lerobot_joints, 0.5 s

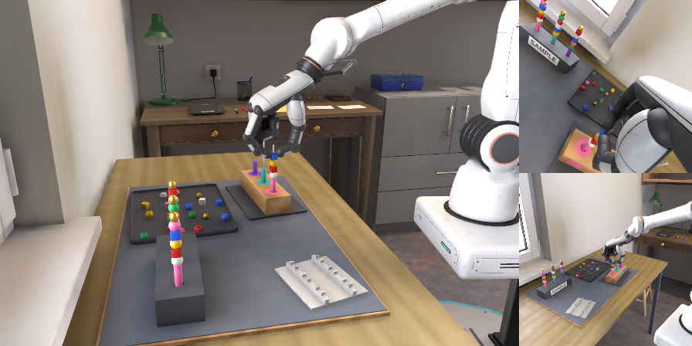R joints 2 -8 121 13 35 -41, 576 47 135, 5 1 -100, 96 26 5, 2, tips 24 50 155, 26 82 157, 9 64 88, -14 61 79, -31 59 72. Torso joints 329. Base. Camera 623 981 427, -2 -94 -33, -100 2 0
{"j1.pos": 1.7, "j2.pos": -8.3, "j3.pos": 121.5, "j4.pos": 12.7, "j5.pos": 34.8, "j6.pos": -41.2, "grip.pos": 1, "thumb_x.pos": 24.3, "thumb_y.pos": 49.9, "thumb_z.pos": 154.5, "index_x.pos": 25.6, "index_y.pos": 81.9, "index_z.pos": 156.8, "middle_x.pos": 9.4, "middle_y.pos": 63.8, "middle_z.pos": 88.5, "ring_x.pos": -14.1, "ring_y.pos": 61.1, "ring_z.pos": 79.4, "little_x.pos": -31.0, "little_y.pos": 59.0, "little_z.pos": 72.1, "t1.pos": 329.1, "forward.pos": 0.0, "left.pos": 0.0, "turn_left.pos": 0.0}

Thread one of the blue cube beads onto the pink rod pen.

{"j1.pos": 1.8, "j2.pos": -8.9, "j3.pos": 119.8, "j4.pos": 10.8, "j5.pos": 37.3, "j6.pos": -40.3, "grip.pos": 6, "thumb_x.pos": 24.8, "thumb_y.pos": 46.0, "thumb_z.pos": 154.6, "index_x.pos": 24.6, "index_y.pos": 85.8, "index_z.pos": 156.8, "middle_x.pos": 9.4, "middle_y.pos": 62.8, "middle_z.pos": 94.0, "ring_x.pos": -14.1, "ring_y.pos": 58.6, "ring_z.pos": 83.0, "little_x.pos": -31.0, "little_y.pos": 57.5, "little_z.pos": 75.6, "t1.pos": 329.1, "forward.pos": -0.1, "left.pos": 0.0, "turn_left.pos": 0.0}
